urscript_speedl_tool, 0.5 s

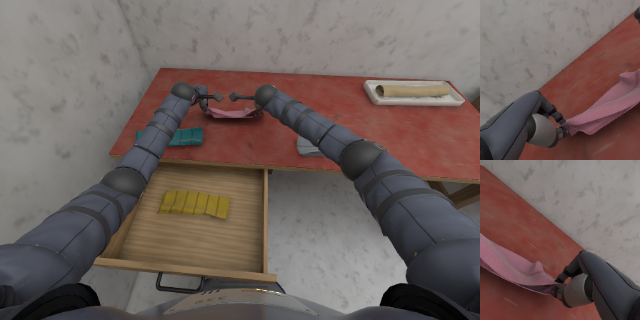R 78 527 629, 3 98 21, 8 -21 97, 0, tips 15 36 125, 17 51 125, 7 45 63, -10 43 56, -22 42 51. L -143 523 644, 2 97 23, -9 23 -97, 0, tips 15 -36 125, 17 -53 126, 6 -45 63, -10 -43 56, -22 -42 51. Base. Head 0 54. Camera 1386, 0 81 58, 100 0 0

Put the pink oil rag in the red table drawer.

speedl(in_tool([0.000, 0.023, -0.106, 0.00, 0.00, 0.00]), a=5) # right
rq_move(255) # right
set_thumb([0.000, 0.000, 0.000]) # right
set_index([0.000, 0.000, 0.000]) # right
set_middle([0.000, 0.000, 0.000]) # right
set_ring([0.000, 0.000, 0.000]) # right
set_little([0.000, 0.000, 0.000]) # right
speedl(in_tool([0.000, -0.025, -0.104, 0.00, 0.00, 0.00]), a=5) # left
rq_move(255) # left
set_thumb([0.000, 0.000, 0.000]) # left
set_index([0.000, 0.000, 0.000]) # left
set_middle([0.000, 0.000, 0.000]) # left
set_ring([0.000, 0.000, 0.000]) # left
set_little([0.000, 0.000, 0.000]) # left
set_base([0.000, 0.000, 0.000])
set_head([0.00, 0.00])
